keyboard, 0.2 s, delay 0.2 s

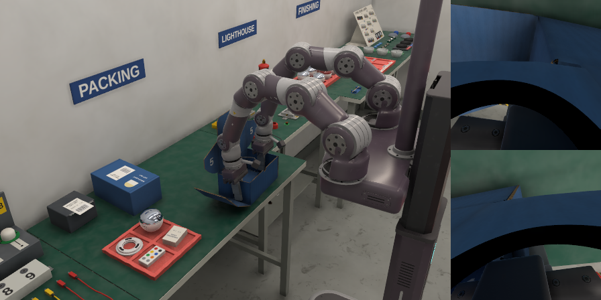R 124 876 1494, -1 100 1, 53 0 85, 14. L 24 885 1299, 16 98 -10, 53 0 84, 7. Base. Camera 911, -2 47 88, 100 3 0

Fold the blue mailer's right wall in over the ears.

R> f4 w1 x2 L> x1
